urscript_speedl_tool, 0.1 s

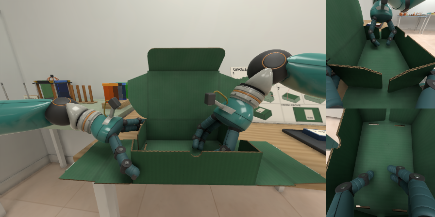R 105 180 240, -52 86 -4, -11 -2 99, 33, tips 0 -24 146, 12 23 147, -12 30 148. L -36 167 257, 93 35 -5, -7 4 -100, 126, tips 0 98 129, 12 -98 131, -12 -87 138. Base. Head 7 16. Camera 987, 0 27 96, 100 0 0

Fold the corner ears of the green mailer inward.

speedl(in_tool([-0.001, -0.006, 0.003, 0.00, 0.00, 0.00]), a=5) # right
rq_move(219) # right
set_thumb([0.000, 0.000, 0.000]) # right
set_index([0.000, 0.000, 0.000]) # right
set_middle([0.000, 0.000, 0.000]) # right
speedl(in_tool([0.000, 0.004, 0.004, 0.12, -0.04, -0.06]), a=5) # left
rq_move(0) # left
set_thumb([0.000, 0.013, -0.014]) # left
set_index([0.000, 0.000, 0.000]) # left
set_middle([0.000, 0.000, 0.000]) # left
set_base([0.000, 0.000, 0.00])
set_head([0.00, 0.00])
